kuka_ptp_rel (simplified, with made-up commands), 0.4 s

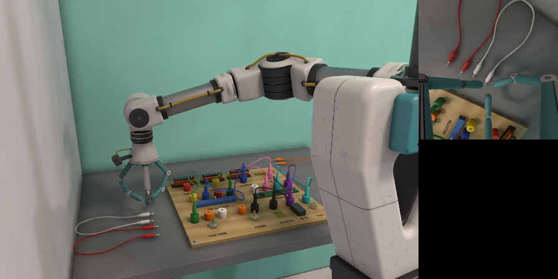R joints 95 -12 -107 65 99 -76 85, 590 214 28, -1 -1 -100, 99 -17 0, 25, tips 0 -19 168, 17 9 168, -17 9 168. Torso joints 334. Base. Camera -262 416 516, 86 -40 -31, -43 -90 -1

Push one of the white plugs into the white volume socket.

PTP_REL {A1 -3.91, A2 -2.06, A3 -1.13, A4 -4.47, A5 -2.00, A6 1.43, A7 -1.15}
GRIP(25.3)
